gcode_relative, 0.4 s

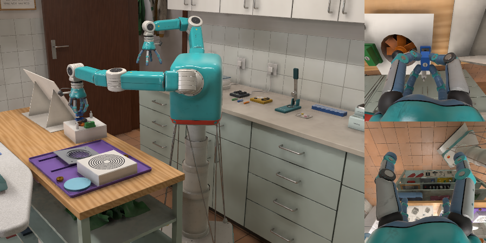R 326 -419 288, 0 0 -100, 0 100 0, 126, tips 0 -73 123, 72 0 123, 0 72 123, -72 0 123. L 605 95 113, 1 0 -100, 100 -7 1, 23, tips 0 18 122, 18 0 123, 0 -18 122, -18 0 122. Base. Camera -89 1948 710, 8 -94 -32, -100 -9 1

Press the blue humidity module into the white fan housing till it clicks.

T2 G91 G1 X0.4 Y-0.5 Z-18.2 A0.0 B-0.3 C0.0 S7.8
T2 M100 (thumb) 0.0 -0.4 -1.1
